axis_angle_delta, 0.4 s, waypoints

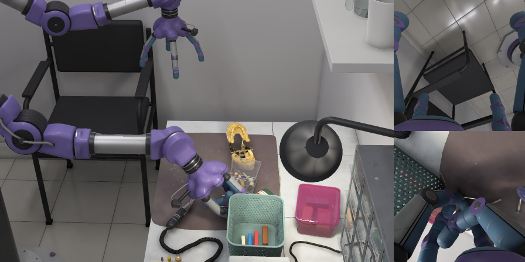R 821 -474 17, 58 -27 -77, 42 91 0, 0, tips 0 -7 175, -26 0 113, 0 12 179, -22 0 179. L 736 258 130, 0 0 -100, 0 -100 0, 195, tips 0 110 179, 110 0 179, 0 -110 179, -110 0 179. Camera 533 -1718 1186, 12 81 -57, 99 -16 -2

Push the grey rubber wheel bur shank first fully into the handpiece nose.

right position: -1.1 0.4 0.0; rotation: -0.02 0.00 1.00 14.1; gripper: 0.0; thumb: 0.0 -0.1 0.0; index: 0.0 0.0 0.0; middle: 0.0 0.0 0.0; ring: 0.0 0.0 0.0
left position: 0.0 0.0 0.0
